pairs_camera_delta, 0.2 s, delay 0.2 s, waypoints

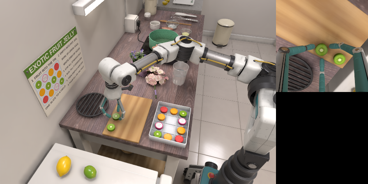R -112 115 993, 0 72 70, -28 67 -69, 49, tips 0 -30 200, 27 16 200, -27 16 200. Base. Camera 808, 0 -72 -69

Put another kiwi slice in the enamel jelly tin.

position x=+0 y=+8 z=+8 grip=+1 thumb thumb_x=+0 thumb_y=+0 thumb_z=+0 index index_x=+0 index_y=+0 index_z=+0 middle middle_x=+0 middle_y=+0 middle_z=+0
